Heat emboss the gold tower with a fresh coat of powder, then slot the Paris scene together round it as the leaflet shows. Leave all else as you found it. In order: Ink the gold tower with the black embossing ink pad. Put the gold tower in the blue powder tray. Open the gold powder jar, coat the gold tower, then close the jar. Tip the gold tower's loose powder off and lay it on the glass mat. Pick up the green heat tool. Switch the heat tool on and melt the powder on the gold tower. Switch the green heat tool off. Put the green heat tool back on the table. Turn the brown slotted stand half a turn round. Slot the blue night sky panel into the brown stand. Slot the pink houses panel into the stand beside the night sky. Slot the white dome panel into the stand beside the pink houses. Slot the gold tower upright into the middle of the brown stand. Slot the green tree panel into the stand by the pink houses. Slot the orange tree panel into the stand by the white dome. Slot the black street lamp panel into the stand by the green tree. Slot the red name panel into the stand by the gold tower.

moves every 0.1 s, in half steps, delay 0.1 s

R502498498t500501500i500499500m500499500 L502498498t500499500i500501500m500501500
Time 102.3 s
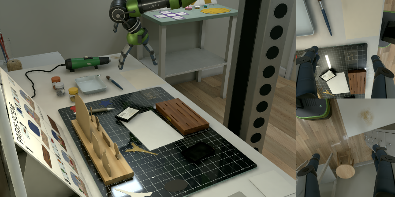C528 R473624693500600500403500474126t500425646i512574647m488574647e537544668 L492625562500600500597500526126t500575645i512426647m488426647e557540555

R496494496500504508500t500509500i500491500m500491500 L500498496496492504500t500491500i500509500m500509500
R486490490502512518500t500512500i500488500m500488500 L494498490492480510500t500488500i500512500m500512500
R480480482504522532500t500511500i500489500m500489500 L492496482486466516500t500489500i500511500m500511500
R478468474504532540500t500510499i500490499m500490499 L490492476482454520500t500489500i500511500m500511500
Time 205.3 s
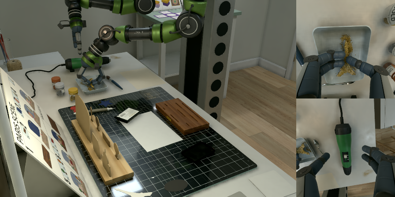C528 R417629624500600500470500596080t500451646i512548646m488548646e497580653 L439652570490599496406489467002t500510630i512491631m488491631e543580558

hold
hold
hold
hold
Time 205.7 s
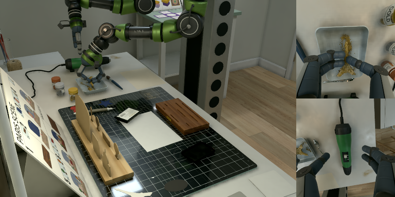C528 R417629624500600500470500596080t500451646i512548646m488548646e497580653 L439651570490599496406489467002t500510630i512491631m488491631e544580558

hold
hold
hold
L498496500506500490500
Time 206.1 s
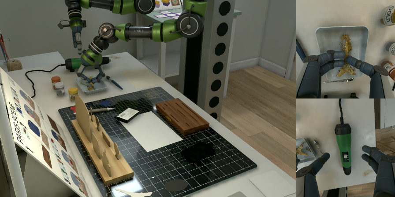C528 R417629624500600500470500596080t500451646i512548646m488548646e497580653 L439651570490599496406489467002t500510630i512491631m488491631e544580558

L496492498512500478500
L494488498516500466500
L496486500520500458500
L494484502522502454500
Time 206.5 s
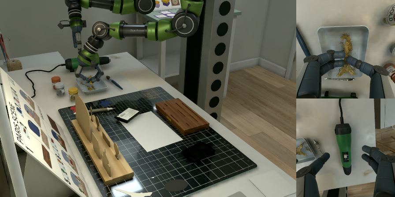C528 R417629624500600500470500596080t500451646i512548646m488548646e497580653 L439650570503600503406504467002t500510630i512491631m488491631e539579559

L496482500524502452500
L496484500524500452500
L496484500522500452500
L496486500522500454500
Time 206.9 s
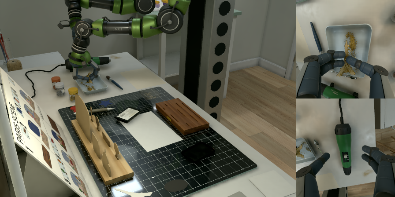C528 R417629624500600500470500596080t500451646i512548646m488548646e497580653 L438647570531594517411535470002t500510630i512491631m488491631e524576559

L498486500520500456500
L498490498516500464500
L500490500512500474500
L500494500508500486500
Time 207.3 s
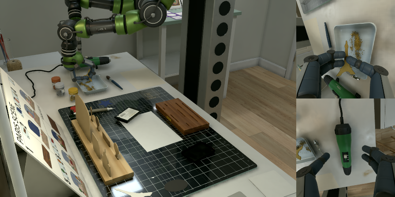C528 R417629624500600500470500596080t500451646i512548646m488548646e497580653 L438645571553581527423559475002t500510630i512491631m488491631e508569558

L502496498
L506494496500496496500
L510490492496490496500
L514486488494476492500
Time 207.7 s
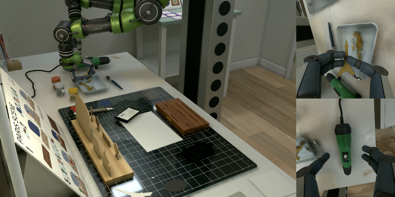C528 R417629624500600500470500596080t500451646i512548646m488548646e497580653 L438644571556577530426563476002t500510630i512491631m488491631e504567557

L518482484490464486500
L520482482488454482500
R502498500 L520484480486448478500
L522490480484446478500
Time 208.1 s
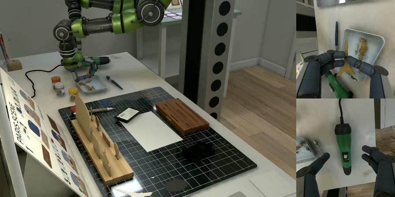C528 R417629624500600500470500596080t500451646i512548646m488548646e497580653 L441641568555575537439567458002t500510630i512491631m488491631e505568556

L522492480484444476500
L524496480484444478500
L524498478484444478500
L526500478484444478500
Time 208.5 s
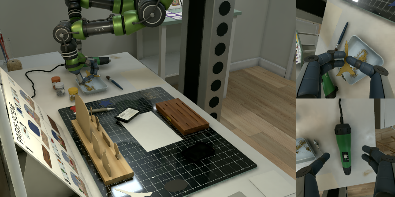C528 R417629624500600500470500596080t500451646i512548646m488548646e497580653 L444640565550571549467568435002t500510630i512491631m488491631e506568554

L524498478486444476500
L524498478486444476500
L524500480486444476500
L526500480484444478500
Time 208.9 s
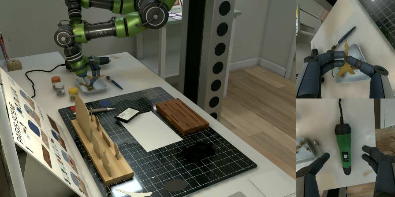C528 R417629624500600500470500596080t500451646i512548646m488548646e497580653 L448640562542569559501564424002t500510630i512491631m488491631e508569552

L526500480484444480500
L528498478484444486500
L528498478486442490500
L530498480486440496500
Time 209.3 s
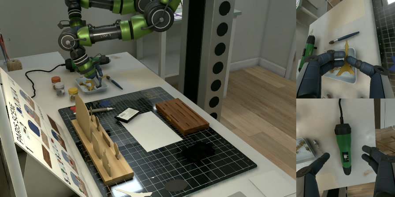C528 R417629624500600500470500596080t500451646i512548646m488548646e497580653 L452640558528571564534555424002t500510630i512491630m488491631e513571550

L528498480486440502500
L528498482486440506500
L528498482486440508500
L528498482488440508500
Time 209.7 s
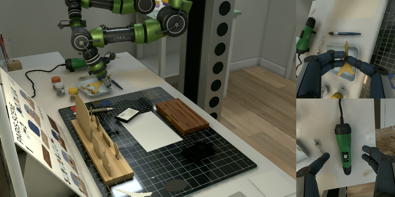C528 R417629624500600500470500596080t500451646i512548646m488548646e497580653 L456640555504577564559550436001t500510630i512491630m488491631e525576550

L526498482492440506500
L526498484494438504500
L524498486496442500500
L518500490498458500500
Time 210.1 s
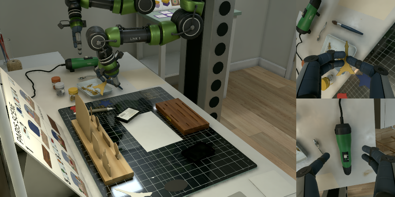C528 R417629624500600500470500596080t500451646i512548646m488548646e497580653 L460640552479580556577549459001t500510630i512491630m488491631e539579552

hold
hold
hold
hold
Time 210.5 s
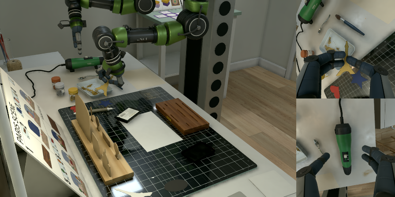C528 R417629624500600500470500596080t500451646i512548646m488548646e497580653 L461640551471580552582549470001t500510630i512491630m488491631e545580554

L502498500
hold
hold
L508498494500480498500
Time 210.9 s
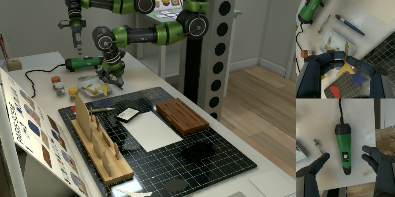C528 R417629624500600500470500596080t500451646i512548646m488548646e497580653 L461640551472580552582549470001t500510630i512491630m488491631e545580554

L516500490502458494500
L522500486502442492500
L524498486504438492500
L522498486504438490500
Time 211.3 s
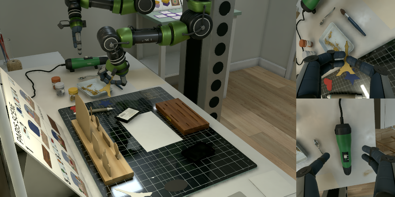C528 R417629624500600500470500596080t500451646i512548646m488548646e497580653 L463640549463581545588546490001t500510630i512491630m488491631e549580555

L522498486506438488500
L520500486508440486500
L520500486508440484500
L520498486508442482500
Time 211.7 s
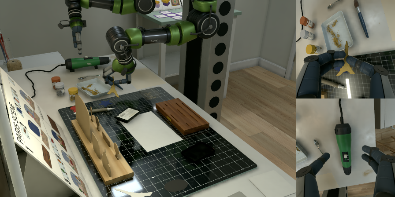C528 R417629624500600500470500596080t500451646i512548646m488548646e497580653 L467640546454583532589539525002t500510630i512491630m488491631e555580557

L520498486510442482500
L520498486510442482500
L520498486510440482500
L520498486508440482500
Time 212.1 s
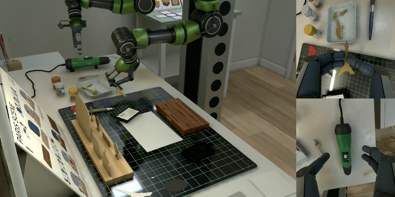C528 R417629624500600500470500596080t500451646i512548646m488548646e497580653 L470640543454586521577528557002t500510630i512491630m488491631e559580559

L520500486508442480500
L520498484508444478500
L520500484510446474500
L518500484510448468500
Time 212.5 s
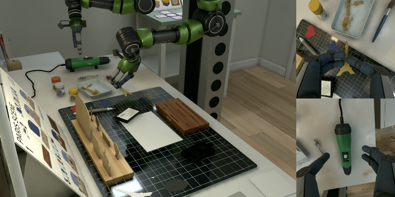C528 R417629624500600500470500596080t500451646i512548646m488548646e497580653 L473640540460591510556516582002t500510630i512491630m488491631e561580561

L516504484510452464500
L514508486510454460500
L512516488508458458500
L512528488506464458500
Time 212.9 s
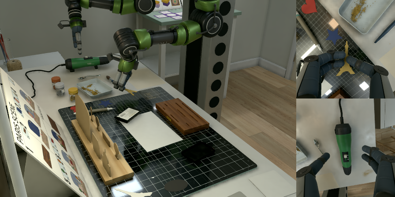C528 R417629624500600500470500596080t500451646i512548646m488548646e497580653 L476641538478597507531500595002t500510630i512491630m488491631e559580560

L510540488506472462500
L510552490504484474500
L510554492502492484500
L508548496
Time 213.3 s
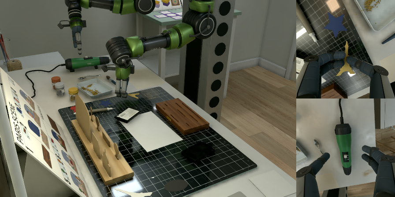C528 R417629624500600500470500596080t500451646i512548646m488548646e497580653 L478649536498600508515492599002t500510630i512491630m488491631e552580556

L504536498
L502522500500500500500
L500512500m500504498
Lt500498497i500500499m500501498
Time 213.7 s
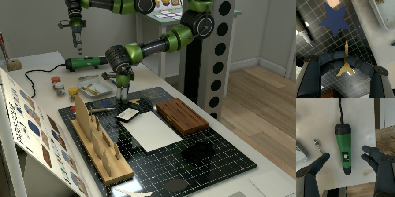C528 R417629624500600500470500596080t500451646i512548646m488548646e497580653 L479655535500600509514491599002t500510630i512491631m488491631e549580555

Lt500503499i500496500m500497499
Lt500508500i500492501m500493500
Lt500508501m500493500
Li500495500
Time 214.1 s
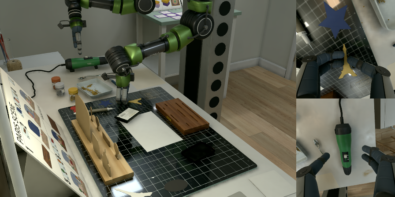C528 R417629624500600500470500596080t500451646i512548646m488548646e497580653 L479655535500600509514491599009t500513629i512487630m488487631e549580554

hold
Li500499500
hold
hold
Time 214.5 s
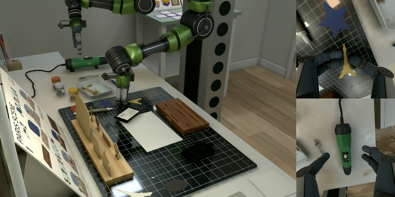C528 R417629624500600500470500596080t500451646i512548646m488548646e497580653 L479655535500600509514491599016t500517630i512484630m488484630e549580554

L502498500
L502494500
L502488500
L502472500
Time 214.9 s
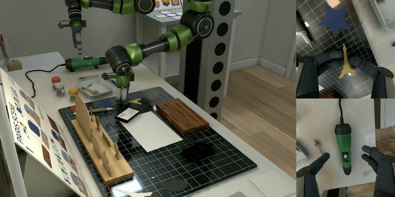C528 R417629624500600500470500596080t500451646i512548646m488548646e497580653 L479655535500600509514491599016t500517630i512484631m488484630e549580554

L502454500
L502440500498496504500
L502436502496492508500
L504454502496492508500
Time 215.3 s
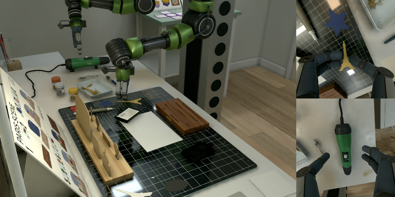C528 R417629624500600500470500596080t500451646i512548646m488548646e497580653 L479647535498600508513492599016t500517630i512484631m488484630e551580555

hold
L502492500
hold
hold
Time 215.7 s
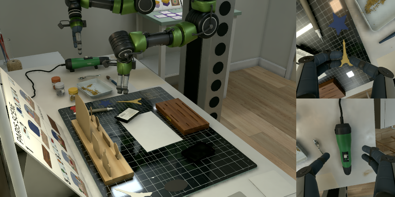C528 R417629624500600500470500596080t500451646i512548646m488548646e497580653 L479643535495600506511494599016t500517630i512484631m488484630e554580557

hold
hold
L486504506496514504500
L468510512494528508500
L448518518490544512500
